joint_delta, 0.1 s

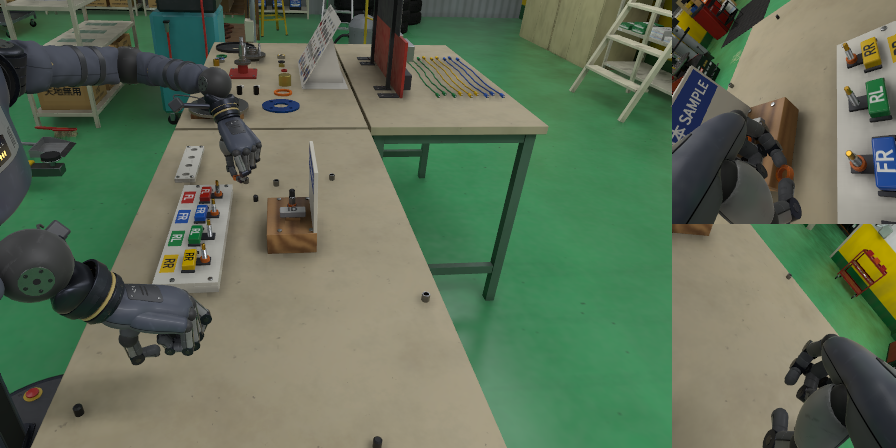R joints 95 107 -98 126 82 -48 6, 399 -419 124, 6 1 -100, 96 26 6, 15, tips 17 26 106, 17 68 108, 7 44 74, -10 40 66, -21 39 59. L joints 73 49 -77 103 92 -54 -20, 525 117 97, 3 -5 -100, -37 93 -6, 5, tips 17 -32 107, 19 -59 109, 7 -45 63, -10 -43 56, -22 -42 51. Torso joints 654. Base. Camera 475 -926 621, 22 82 -52, 97 -24 3

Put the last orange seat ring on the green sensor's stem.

R500500500500500500500499t500499501i500500500m500500500r500500500l500500500 L506444488507532481447495t500497497i501505497m500500500r500500500l500500500 B500500500
